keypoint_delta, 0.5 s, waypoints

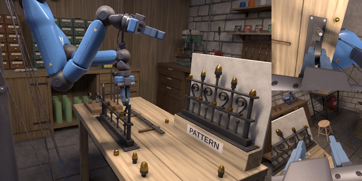R 95 -3 821, 95 29 -11, -12 0 -99, 54. L -44 326 1053, 8 99 -15, -89 0 -46, 14. Base. Camera 573, 1 25 97, 100 -3 0

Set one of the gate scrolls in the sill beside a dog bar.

R499500501501499500501499500 L499512501514501506489501493 B500500500
